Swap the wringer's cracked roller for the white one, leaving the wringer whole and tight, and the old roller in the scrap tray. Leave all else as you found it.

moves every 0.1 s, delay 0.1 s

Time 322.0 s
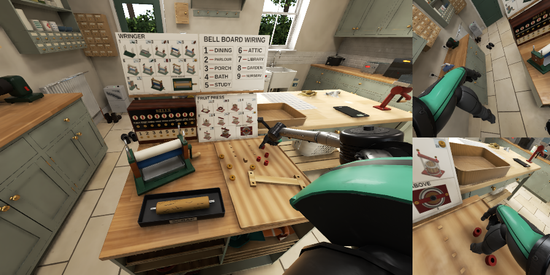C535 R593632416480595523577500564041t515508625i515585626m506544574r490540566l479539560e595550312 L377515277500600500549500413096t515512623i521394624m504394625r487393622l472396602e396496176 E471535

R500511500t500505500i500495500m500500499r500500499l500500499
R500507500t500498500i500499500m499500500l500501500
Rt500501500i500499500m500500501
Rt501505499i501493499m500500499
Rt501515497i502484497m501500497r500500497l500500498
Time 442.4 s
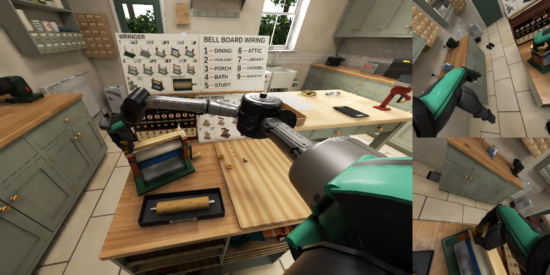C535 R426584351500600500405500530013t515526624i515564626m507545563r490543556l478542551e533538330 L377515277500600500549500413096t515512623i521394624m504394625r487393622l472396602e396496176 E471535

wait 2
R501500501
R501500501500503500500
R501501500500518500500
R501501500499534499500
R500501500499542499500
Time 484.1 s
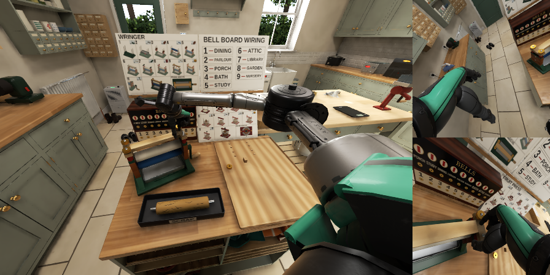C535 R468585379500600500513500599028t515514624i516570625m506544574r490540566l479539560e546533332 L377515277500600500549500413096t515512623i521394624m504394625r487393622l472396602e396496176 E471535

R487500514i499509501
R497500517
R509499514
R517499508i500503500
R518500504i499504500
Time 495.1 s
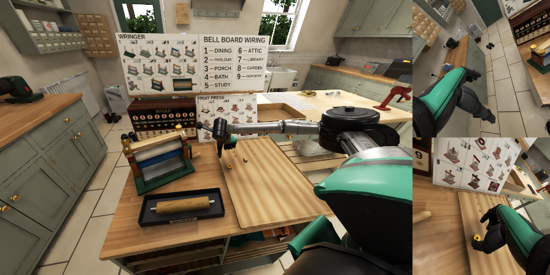C535 R527618379500600500553500585032t515514624i515579625m506544574r490540566l479539560e586543320 L377515277500600500549500413096t515512623i521394624m504394625r487393622l472396602e396496176 E471535

R524524491500505500500
R516518494500503500500
R508511497500502500500
R503504499
hold
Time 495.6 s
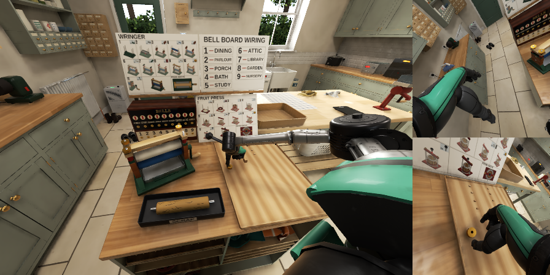C535 R535626376500600500558500582032t515514624i515579625m506544574r490540566l479539560e590545318 L377515277500600500549500413096t515512623i521394624m504394625r487393622l472396602e396496176 E471535

hold
hold
R500512501500500499500
R500525501
R500527500
R500520500
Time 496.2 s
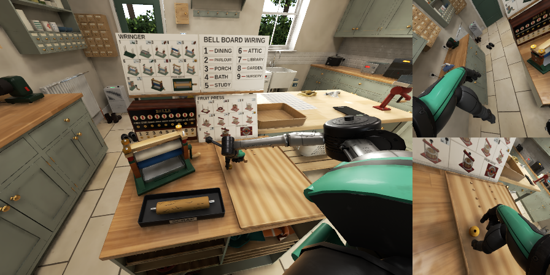C535 R535633376501600500558500582032t515514624i515579625m506544574r490540566l479539560e588546319 L377515277500600500549500413096t515512623i521394624m504394625r487393622l472396602e396496176 E471535

R500511500
hold
hold
hold
Rt500504500i500497500
Rt500506500i500495500
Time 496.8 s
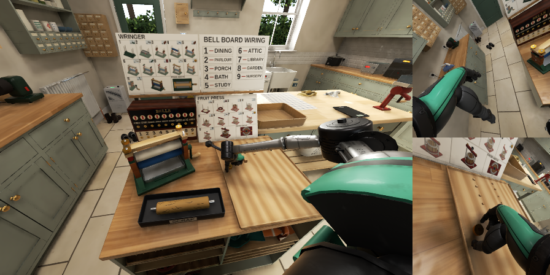C535 R535637376500600500558500582032t515514624i515579625m506544574r490540566l479539560e586548319 L377515277500600500549500413096t515512623i521394624m504394625r487393622l472396602e396496176 E471535

Rt500506500
Rt500505500i500496500
Rt500504500i500496500
Rt500504500i500496500
Rt500504500i500496500
Rt500504500i500496500
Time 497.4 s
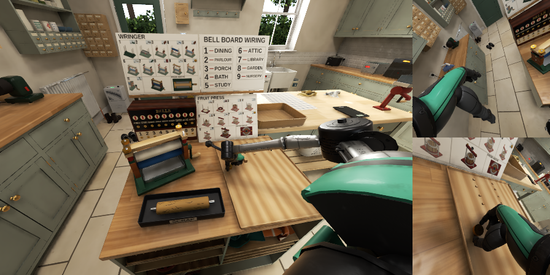C535 R535637376500600500558500582019t516524624i515571625m506544574r490540566l479539560e586548319 L377515277500600500549500413096t515512623i521394624m504394625r487393622l472396602e396496176 E471535

Rt500504500i500496500
Rt500504500i500496500
Rt500504500i500496500
Rt499500500i499500500
Rt500505499i501495499m500500499r500500499l500500499
Rt500511497i501490497m500500497r500500497l501500497
Rt501515496i502486496
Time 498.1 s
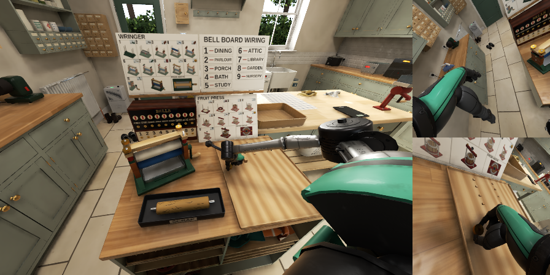C535 R535637376501600500558500582013t515527625i515567625m506544574r490540565l479539560e586548319 L377515277500600500549500413096t515512623i521394624m504394625r487393622l472396602e396496176 E471535

Rm500500497r500500497
Ri502486496m500500497r500500497l501500497
Rm500500497
Rm500500497r500500497
R500497500m500500497r500500497l500500498
R500485500
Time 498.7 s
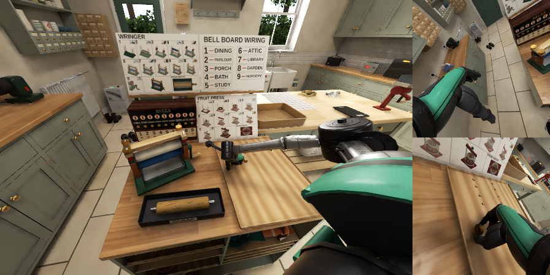C535 R535637376501600500558500582012t515528624i515566625m507544568r490540560l480539555e586548319 L377515277500600500549500413096t515512623i521394624m504394625r487393622l472396602e396496176 E471535

R499472501500499500500m500500497r500501498l500501498
R494466501500497500500e507485498
R489467502500493500500
R484471504500488500500t502514496i502487497m500501498r499501499l500501499
R480474506500483500500
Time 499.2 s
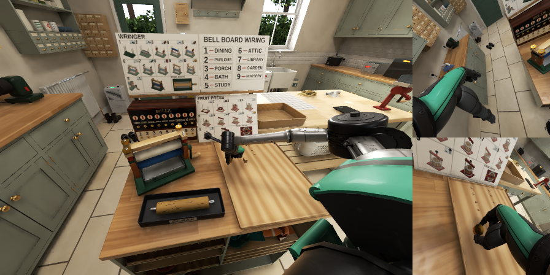C535 R532623377500600500552500586012t515528624i515566625m507544564r491541558l479540553e589543318 L377515277500600500549500413096t515512623i521394624m504394625r487393622l472396602e396496176 E471535

R478475506500481500500
R477474506500481500500i502486496r500501499l500501499
R477473506500481500500
R476473506500481500500
R476473506500481500500
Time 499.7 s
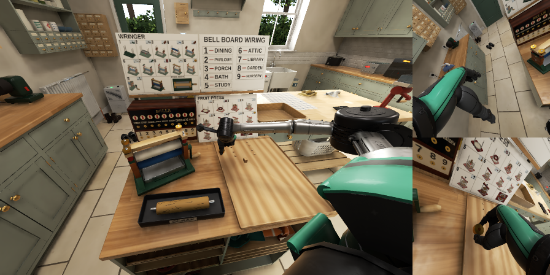C535 R520609380501600500520500598012t516529624i515566625m507545563r490542556l478541551e589539319 L377515277500600500549500413096t515512623i521394624m504394625r487393622l472396602e396496176 E471535

R476473506500481500500
R476473507500481500500
R476474507500481501500
R476474506500481501500
R477473506500482500500
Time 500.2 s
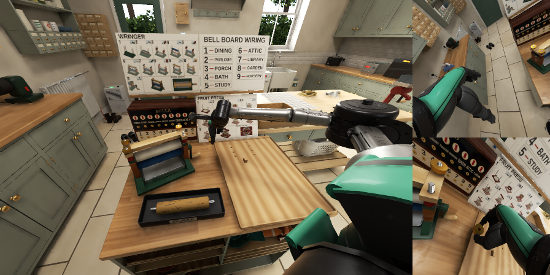C535 R508597384501600500489500599012t516529624i515566625m507545563r490542556l478542551e587537320 L377515277500600500549500413096t515512623i521394624m504394625r487393622l472396602e396496176 E471535

R476473506500481500500
R476474506500481500500
R476473506500481501500
R477474506500482500500
R479478504501483500500
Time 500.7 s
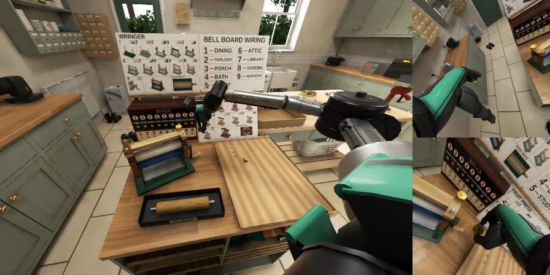C535 R494582387500600499453501588012t516529624i515566625m507545563r490542556l478542551e579533324 L377515277500600500549500413096t515512623i521394624m504394625r487393622l472396602e396496176 E471535

R480484500501483500500
R478490494500484501500e488495505
R475495489500485501500
R480500489500489500500t500513497r500501499
R488504493500493500500
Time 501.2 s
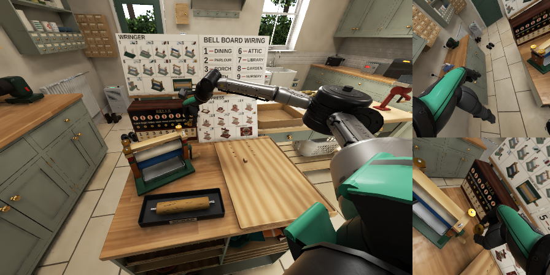C535 R482576385500600500429500571012t516529624i515566625m507545563r490542556l478542551e573532327 L377515277500600500549500413096t515512623i521394624m504394625r487393622l472396602e396496176 E471535

R494503497
hold
hold
R501500499
hold
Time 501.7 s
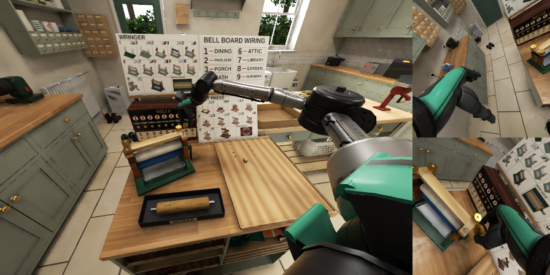C535 R480577384500600500426500568012t515528624i515566625m507545563r490543556l478542551e572532327 L377515277500600500549500413096t515512623i521394624m504394625r487393622l472396602e396496176 E471535

hold
hold
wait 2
R501500500500499500500
hold
hold
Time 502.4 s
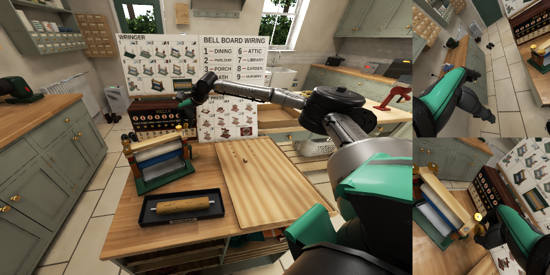C535 R480578384500600500426500567012t515528624i515566625m507545563r490543556l478542551e573533327 L377515277500600500549500413096t515512623i521394624m504394625r487393622l472396602e396496176 E471535

R500499500
hold
R499499499
R496499494
R492500490
R492501490
R494502492
R497504496
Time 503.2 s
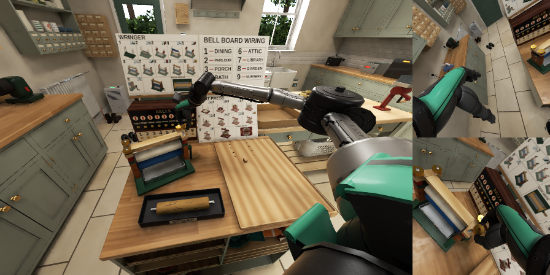C535 R477578380500600500426500567012t515528624i515566625m507545563r490543556l478542551e572533327 L377515277500600500549500413096t515512623i521394624m504394625r487393622l472396602e396496176 E471535

R499506499
hold
hold
R500499499
hold
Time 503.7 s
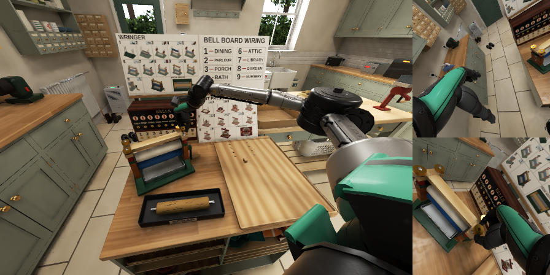C535 R477580380500600500426500567012t515528624i515566625m507545563r490543556l478542551e572533327 L377515277500600500549500413096t515512623i521394624m504394625r487393622l472396602e396496176 E471535

Rt502514496
R500500500
R500501500
R500503500
R500505500
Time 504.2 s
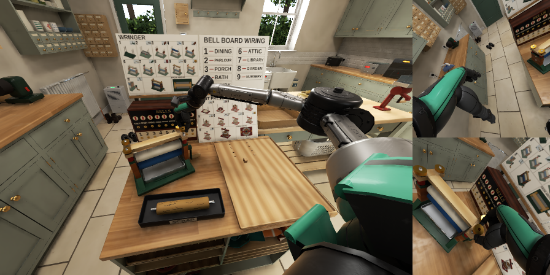C535 R477580380500600500426500567012t515529624i515566625m507545563r490543556l478542551e572533327 L377515277500600500549500413096t515512623i521394624m504394625r487393622l472396602e396496176 E471535

R500506500
R500506499
R500505499
R500505500
R500505500
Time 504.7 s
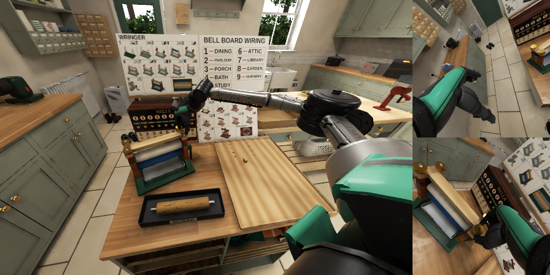C535 R477583380500600500426500567012t515529624i515566625m507545563r490543556l478542551e572534327 L377515277500600500549500413096t515512623i521394624m504394625r487393622l472396602e396496176 E471535

R500505500
R500504500
hold
hold
hold
R500502500
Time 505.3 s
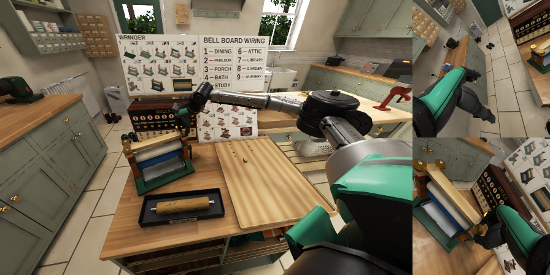C535 R477585380500600500426500567012t515528624i515566625m507545563r490543556l478542551e572535328 L377515277500600500549500413096t515512623i521394624m504394625r487393622l472396602e396496176 E471535

R500502500500503500500
R500502500500518500500
R500502499499534500500
R500502500499542500500
R500502500500544500500e475495507
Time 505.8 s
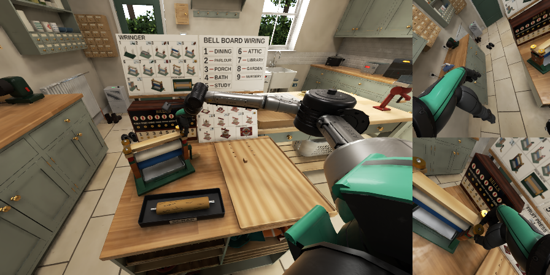C535 R477585380500600499458501591012t515528624i515566625m507545563r490543556l478542551e568534329 L377515277500600500549500413096t515512623i521394624m504394625r487393622l472396602e396496176 E471535

R500502500500545499500
R500502501500542499500
R500502501500527499500
R500502501501511499500
hold
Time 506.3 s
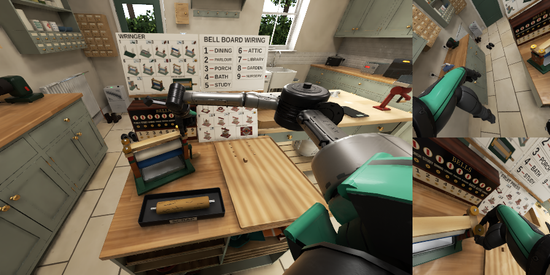C535 R477584379500600500512500599012t514528624i515565625m507545563r490543556l478542551e557532331 L377515277500600500549500413096t515512623i521394624m504394625r487393622l472396602e397496176 E471535

R501502501500501500500
hold
R500500501500500500500
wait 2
Rt504515496i502488497
Rt504513497i502490497
R500501501t502505499i501496499
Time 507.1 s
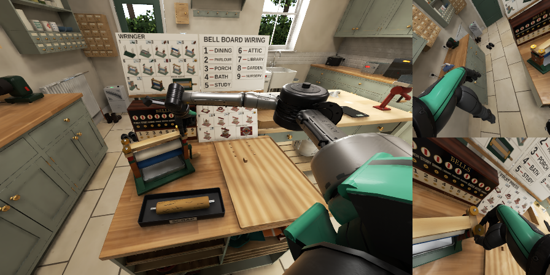C535 R477584379500600500512500599013t514527624i515565625m507545563r490543556l478542551e557532331 L377515277500600500549500413096t515512623i521394624m504394625r487393622l472396602e396496176 E471535

R500502501t499500500i499500500
Rt500499500i500501500
R500502501t500498500i500502500
Rt500498500i500503500
Rt500496500i500505500m500500501r500500501
Rt501490499i500510500m500499505r500499502l501498503
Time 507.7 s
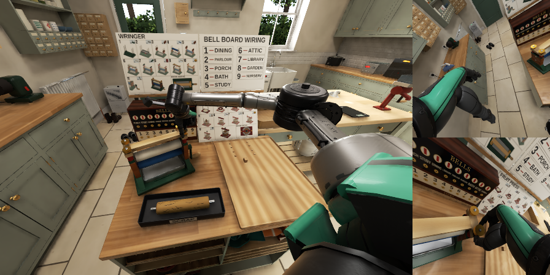C535 R477585379500600500513500599018t514524625i515569625m507545563r490543556l478542551e557532331 L377515277500600500549500413096t515512623i521394624m504394625r487393622l472396602e396496176 E471535

Rt501489499i500510500m500500506r500498506l500498505
Rt501493500m500500506r500499504l500499504
Rm500500506r500499506l500499502
Rr500499505l500500502
Rm500499504
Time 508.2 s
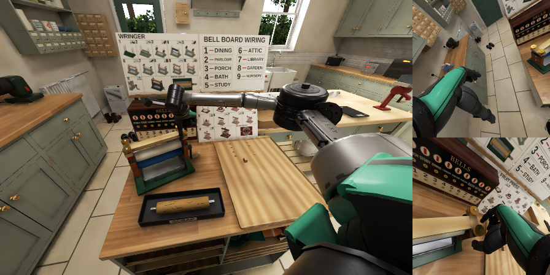C535 R477585379500600500513500599033t515514624i515579625m507544572r490540563l478539556e557532331 L377515277500600500549500413096t515512623i521394624m504394625r487393622l472396602e397496176 E471535

hold
Rr500500501l501500502
R499498500499501500500
R499496499
R498496492l500500501
R498498484
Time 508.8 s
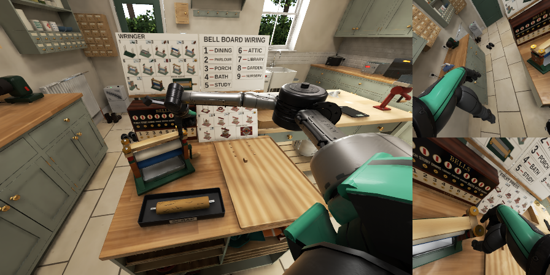C535 R477584379500600500514500599032t515514624i515579625m507543574r490540566l479539559e556532331 L377515277500600500549500413096t515512623i521394624m504394625r487393622l472396602e397496176 E471535

R503499482
R511499484
R510500483
R503500481i500493500
R492500482i501491500
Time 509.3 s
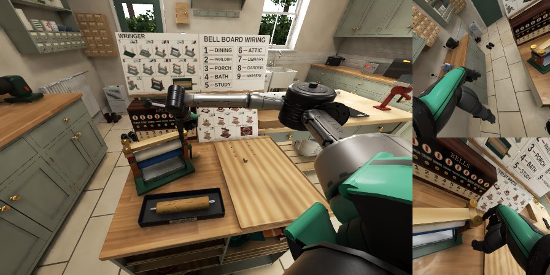C535 R479584371500600500514500599035t515514624i514585625m507543574r490540566l479539559e560532330 L377515277500600500549500413096t515512623i521394624m504394625r487393622l472396602e396496176 E471535

R483499486
R476499496i502492500
R475500509i502497501
R485501517i501501501
R497501519500500500500i500503500
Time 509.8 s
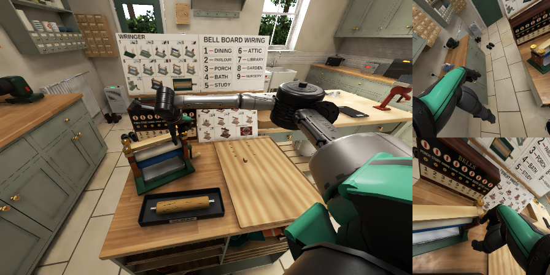C535 R471584369500600500514500599030t515514624i515575625m507543574r490540566l479539559e552532332 L377515277500600500549500413096t515512623i521394624m504394625r487393622l472396602e397496176 E471535

R510500514i500504500
R519499506
R523499499i499503500
R523500493i498499500
R516500486i497493499
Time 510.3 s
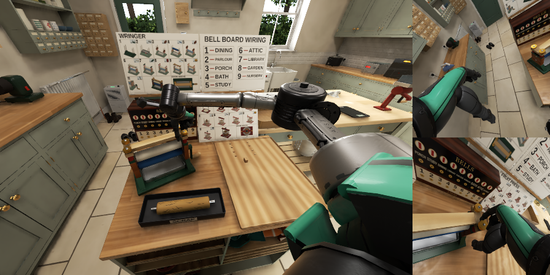C535 R477584373500600500513500599036t515514624i517587626m507543574r490540566l479539559e559532330 L377515277500600500549500413096t515512623i521394624m504394625r487393622l472396602e397496176 E471535

R505500481i498491499
R492499482i499490499
R482499486i500492500
R477500497i501494500
R476500508
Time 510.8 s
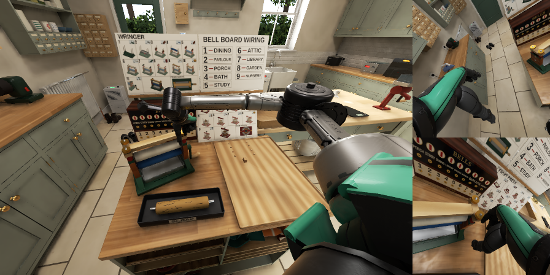C535 R475584367500600500514500599030t515514624i514575625m507543574r490540566l479539559e555532331 L377514277500600500549500413096t515512623i521394624m504394625r487393622l472396602e396496176 E471535

R486501516i501502501
R497501518i501505501
R510500513
R519499506i500504500
R523499500
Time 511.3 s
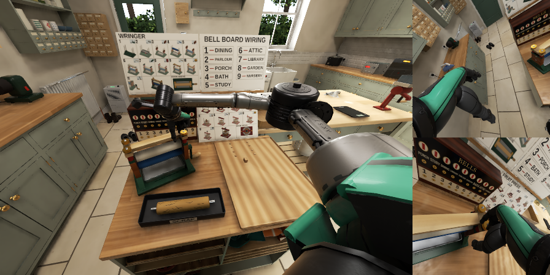C535 R472584373500600500513500599031t515514624i517577626m507543574r490540566l479539559e554532331 L377515277500600500549500413096t515512623i521394624m504394625r487393622l472396602e397496176 E471535

R524500494i498500499
R516500486i497494499
R505499481i498491500
R492499481i499491500
R482499486i500493500
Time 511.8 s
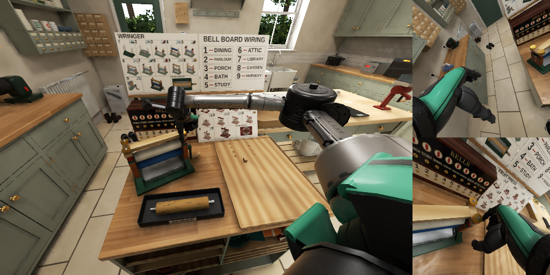C535 R479584369500600500514500599033t515514624i513581625m507543574r490540566l479539559e559532330 L377514277500600500549500413096t515512623i521394624m504394625r487393622l472396602e396496176 E471535

R477500496i502495500
R476500508
R486501516i501502500
R497501518i500503500
R510500513i500503500
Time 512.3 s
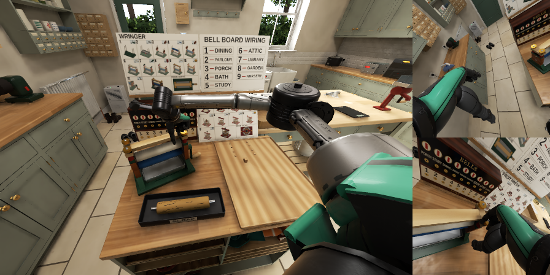C535 R471584371501600499514500599030t515514624i515576625m507543574r490540566l479539559e552532331 L377515277500600500549500413096t515512623i521394624m504394625r487393622l472396602e397496176 E471535

R519499506i500503500
R523499500i499504500
R524500494i498501500
R516500486i497494500
R506499481i498491500
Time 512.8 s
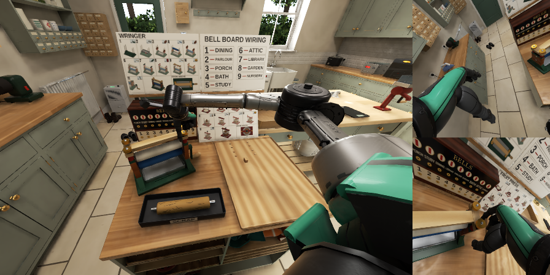C535 R479584372500600500513500599036t515514624i516587625m507543574r490540566l479539559e560532330 L377515277500600500549500413096t515512623i521394624m504394625r487393622l472396602e397496176 E471535

R493499482i499489500
R482499486i501491500
R477500496
R476500508
R486501516i501502500
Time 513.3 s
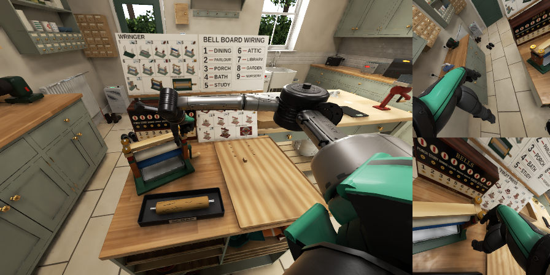C535 R474584367500600500514500599030t515514624i514575625m507543574r490540566l479539559e555532331 L377515277500600500549500413096t515512623i521394624m504394625r487393622l472396602e396496176 E471535

R497501518i500504500
R510500513i500504500
R519499507
R517499503i499503500
R512500500i498500500
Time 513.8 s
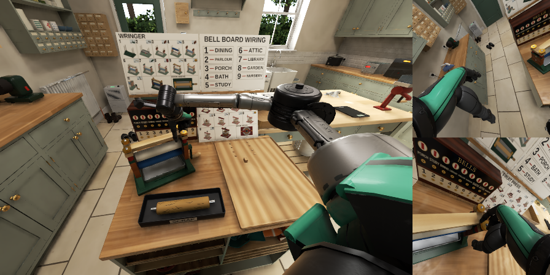C535 R473584374500600500513500599033t515514624i518580626m507543574r490540566l479539559e555532331 L377515277500600500549500413096t515512623i521394624m504394625r487393622l472396602e397496176 E471535

Ri497496500
Ri498494500
Ri498492500
Ri499491500
Ri500490500
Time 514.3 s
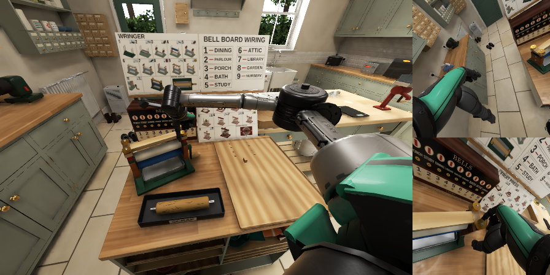C535 R476584374500600500514500599035t515514624i514585626m507543574r490540566l479539559e556532331 L377515277500600500549500413096t515512623i521394624m504394625r487393622l472396602e396496176 E471535

Ri501489499
Ri501489499
R500499497i501488499
R503499495i501488499
R509499491i501487499
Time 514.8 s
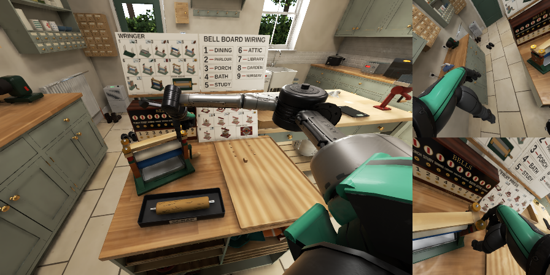C535 R476584374500600500514500599034t515514624i514583625m507543574r490540566l479539559e556532330 L377515277500600500549500413096t515512623i521394624m504394625r487393622l472396602e396496176 E471535

R512499486
R506499481i502486499
R496498481
R485499484
R479500492i501499500
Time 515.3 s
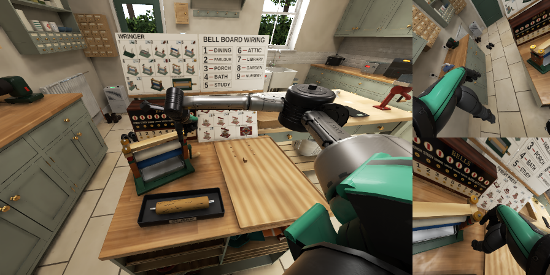C535 R478584368500600500514500599028t515514624i516570624m507543574r490540566l479539559e559532331 L377514277500600500549500413096t515512623i521394624m504394625r487393622l472396602e396496176 E471535

R479501504i499507501
R485500513i499509501
R494499517i499508501
R505499515
R515500510i499505500
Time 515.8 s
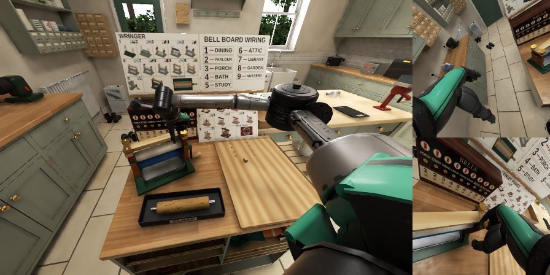C535 R471584373500600499513501599031t515514624i516577626m507543574r490540566l479539559e552532331 L377515277500600500549500413096t515512623i521394624m504394625r487393622l472396602e397496176 E471535

R518500505i499504500
R515500502
hold
Ri498495500
Ri498494499
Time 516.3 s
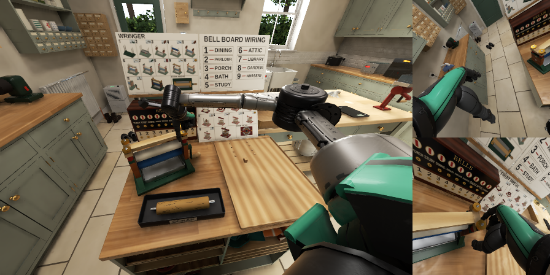C535 R476584374500600500513500599035t515514624i515585626m507543574r490540566l479539559e556533331 L377515277500600500549500413096t515512623i521394624m504394625r487393622l472396602e396496176 E471535

Ri499493499
Ri499492499
Ri500491500
R501499497i501490500
R502499496i501489500
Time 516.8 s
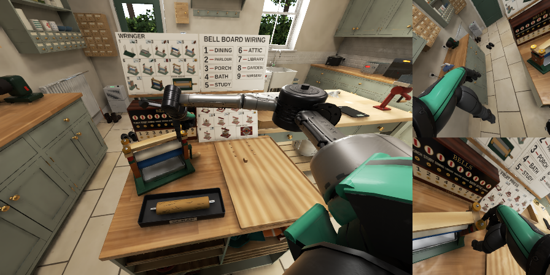C535 R476584374500600500514500599035t515514624i514584625m507543574r490540566l479539559e556533331 L377515277500600500549500413096t515512623i521394624m504394625r487393622l472396602e397496176 E471535

R504499494i501488500
R505499493i501487500
R505499492i502486499
R503499491i502486499
R502499491i502486499
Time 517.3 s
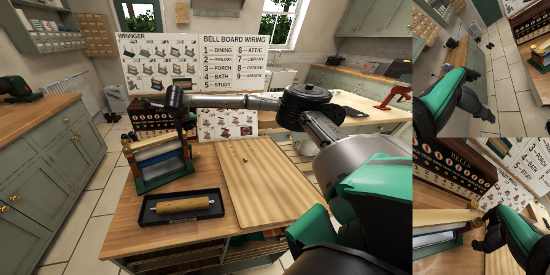C535 R478584373500600500514500599034t515514624i514582625m507543574r490540566l479539559e559533330 L377515277500600500549500413096t515512623i521394624m504394625r487393622l472396602e396496176 E471535

R499499491i503486499
R497499491i503487499
R495499491
R493499492i503491499
R492499493i503494499
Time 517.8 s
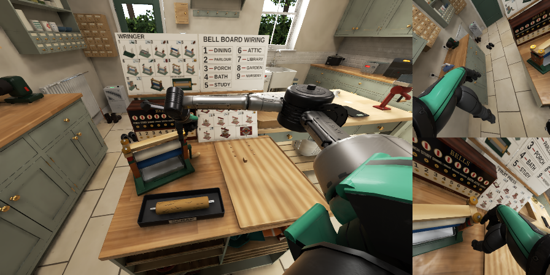C535 R479584370500600500515500599029t515514624i514574625m507543574r490540566l479539559e559533330 L377514277500600500549500413096t515512623i521394624m504394625r487393622l472396602e396496176 E471535

R492500494i503498500
R492500496i502502501
R493501498i500505501
R494500499i500507501e493497501
R495500500i500509501e493497501
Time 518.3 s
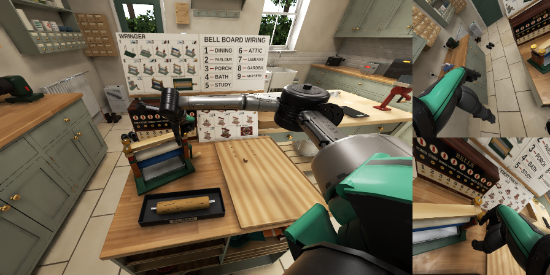C535 R475584368500600500514500599027t515514624i517570625m507543574r490540566l479539559e557532331 L377514277500600500549500413096t515512623i521394624m504394625r487393622l472396602e397496176 E471535

R496500502i499511501e496497500
R495500503i499511501e496498500
R495500504i498512501e496498500
R496503504i498512500e494504501
R497500506i498512500e495502501
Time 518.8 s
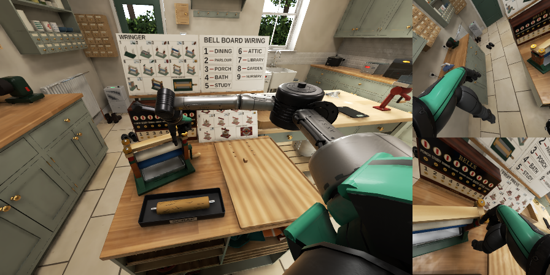C535 R472584368500600500513500599030t515514624i516575625m507543574r490540566l479539559e554532332 L377515277500600500549500413096t515512623i521394624m504394625r487393622l472396602e397496176 E471535

R499501508e498500500
R499500508i499512500e498500500
R501500509i498513500
R503503508i498510499
R504500508
